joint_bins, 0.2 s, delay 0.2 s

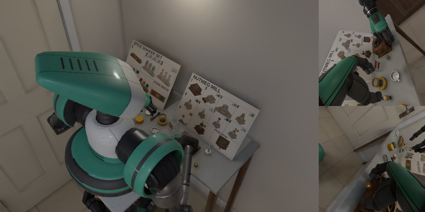R joints 1 16 -32 109 37 -71 -70, 350 -7 917, 33 -2 -94, -12 99 -6, 57, tips 17 12 125, 24 82 125, 6 87 126, -10 40 65, -21 39 59. L joints -16 35 9 126 65 -71 -61, 367 232 1026, 31 2 -95, -33 94 -9, 54, tips 15 -12 124, 24 -81 125, 6 -82 125, -10 -40 66, -21 -39 60. Torso joints 436. Base. Camera -301 -532 2051, 51 51 -70, 70 -71 -1

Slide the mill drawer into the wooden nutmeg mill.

125 130 127 134 126 127 131 163 128 128 128 128 128 128 128 126 128 128 128 128 128 128 128 145 134 109 110 134 120 115 144 128 128 128 128 128 128 128 128 128 128 128 128 128 128 128 128 128 128 128
